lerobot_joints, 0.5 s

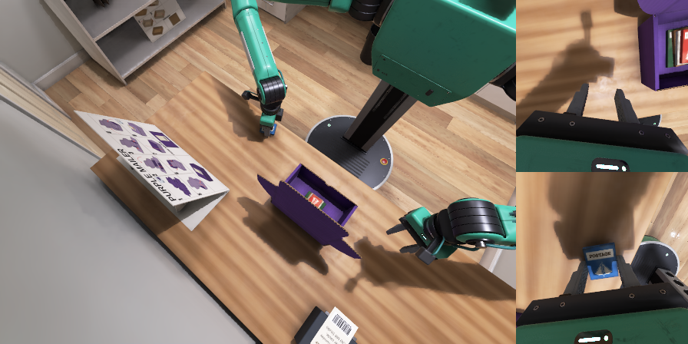R joints 90 63 -108 121 -100 75 -57, 472 -304 844, 0 0 -100, -90 -43 0, 49. L joints 96 53 -95 111 86 -79 38, 582 239 967, 19 -7 -98, -35 -94 0, 45. Torso joints 603. Base. Camera 864 -19 1628, -26 -23 -94, -65 76 -1
{"right_j1.pos": 89.7, "right_j2.pos": 63.1, "right_j3.pos": -107.8, "right_j4.pos": 120.7, "right_j5.pos": -99.8, "right_j6.pos": 74.5, "right_j7.pos": -56.6, "right_grip.pos": 44, "left_j1.pos": 95.5, "left_j2.pos": 52.9, "left_j3.pos": -95.4, "left_j4.pos": 111.0, "left_j5.pos": 85.5, "left_j6.pos": -78.7, "left_j7.pos": 38.4, "left_grip.pos": 41, "t1.pos": 602.8, "forward.pos": 0.0, "left.pos": 0.0, "turn_left.pos": 0.0}

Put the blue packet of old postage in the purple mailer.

{"right_j1.pos": 96.4, "right_j2.pos": 53.1, "right_j3.pos": -104.5, "right_j4.pos": 118.2, "right_j5.pos": -91.4, "right_j6.pos": 79.8, "right_j7.pos": -64.5, "right_grip.pos": 39, "left_j1.pos": 95.6, "left_j2.pos": 52.9, "left_j3.pos": -96.0, "left_j4.pos": 111.1, "left_j5.pos": 85.4, "left_j6.pos": -78.2, "left_j7.pos": 38.5, "left_grip.pos": 41, "t1.pos": 606.2, "forward.pos": 0.0, "left.pos": 0.0, "turn_left.pos": 0.0}
